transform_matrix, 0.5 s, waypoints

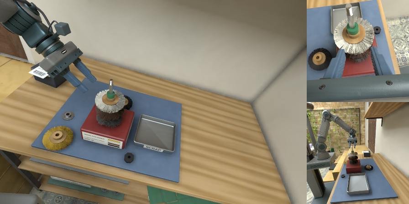R 444 -190 249, -17 -72 -67, -98 22 1, 44. Camera 51 -317 605, 70 -16 -70, -1 -98 22
matrix: -0.141 -0.976 -0.166 0.444 -0.660 0.218 -0.719 -0.190 0.738 0.008 -0.674 0.249; gripper: 0.044

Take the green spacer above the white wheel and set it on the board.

matrix: -0.114 -0.985 -0.131 0.436 -0.663 0.173 -0.728 -0.261 0.740 0.004 -0.673 0.238
